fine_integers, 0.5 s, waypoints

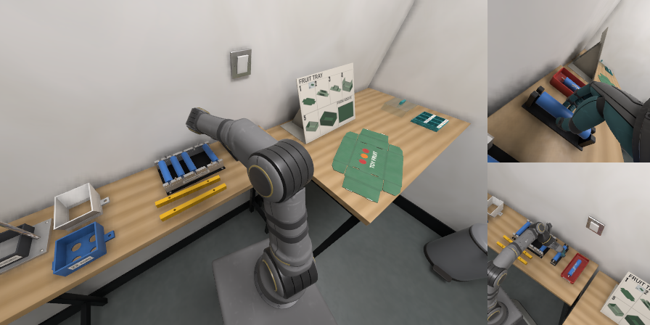R 524 1 39, 19 -4 -98, 21 -97 9, 21, tips 13 24 104, 18 56 105, 4 58 105. Camera 15 131 479, 64 -24 -73, -35 -94 0
52379,106,3892,30441,3353,2868,2066,1289,2362,10430,1754,5622,10529,355,5755,10540

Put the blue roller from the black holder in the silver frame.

52085,1307,7130,30442,3355,2866,483,1387,3855,10032,1755,4534,10235,357,5107,10340
